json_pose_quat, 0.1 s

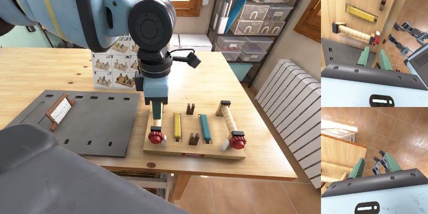R 442 -360 148, -1 1 -100, -64 -77 0, 60. L 375 145 207, 1 0 -100, -90 -43 -1, 30. Base. Head 24 45. Camera 144 32 474, 65 29 -71, 40 -91 0
{"right": {"position": [0.442, -0.360, 0.148], "rotation": [0.003, -0.941, 0.338, 0.004], "gripper": 0.060}, "left": {"position": [0.375, 0.145, 0.207], "rotation": [0.003, -0.847, 0.532, -0.004], "gripper": 0.030}, "base": [0.000, 0.000, 0.000], "head": [0.416, 0.784]}

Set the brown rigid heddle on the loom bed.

{"right": {"position": [0.441, -0.360, 0.144], "rotation": [0.001, -0.941, 0.338, 0.007]}, "left": {"position": [0.372, 0.197, 0.214], "rotation": [0.006, -0.890, 0.456, 0.000]}}
